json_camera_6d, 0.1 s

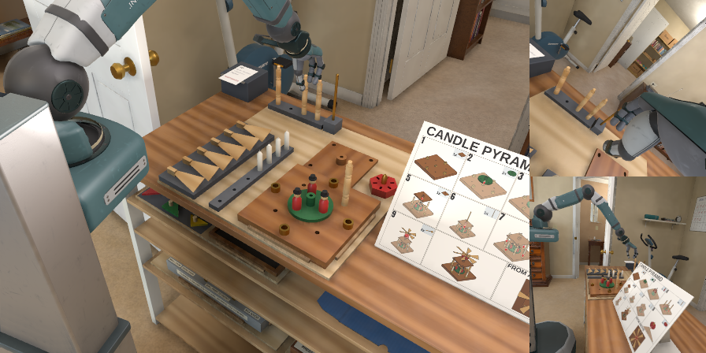R 113 -249 1306, 4 74 67, 66 -52 54, 27, tips 15 26 124, 24 68 125, 7 68 125. Base. Camera 843, -1 -78 -63
{"arm": {"position": [0.113, -0.249, 1.306], "rotation": [-0.752, -0.416, 0.511, 0.658, -0.523, 0.542], "gripper": 0.027, "thumb": [0.015, 0.026, 0.124], "index": [0.024, 0.068, 0.125], "middle": [0.007, 0.068, 0.125]}, "base": [0.000, 0.000, 0.000]}

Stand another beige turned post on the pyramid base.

{"arm": {"position": [0.116, -0.286, 1.354], "rotation": [-0.785, -0.391, 0.481, 0.618, -0.549, 0.562], "gripper": 0.027, "thumb": [0.015, 0.026, 0.124], "index": [0.024, 0.068, 0.125], "middle": [0.007, 0.068, 0.125]}, "base": [0.000, 0.000, 0.000]}
